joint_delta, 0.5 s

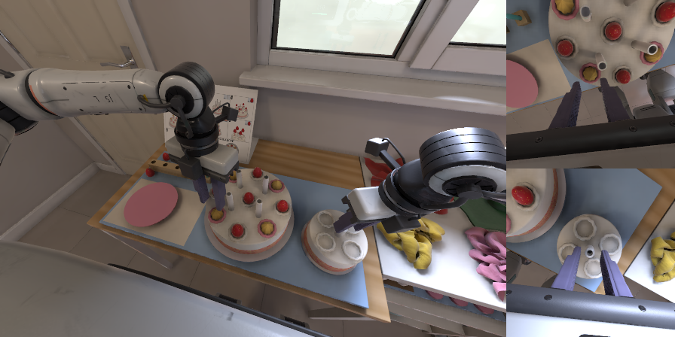R joints 94 49 -94 131 -95 84 -119, 364 -157 155, 13 5 -99, 36 -93 0, 36. L joints 95 48 -88 126 -79 95 -112, 328 172 187, -9 2 -100, -18 -98 0, 36. Torso joints 301. Base. Camera 146 20 548, 64 17 -75, 26 -97 0

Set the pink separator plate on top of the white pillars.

L500498505496509499508500 B500500500
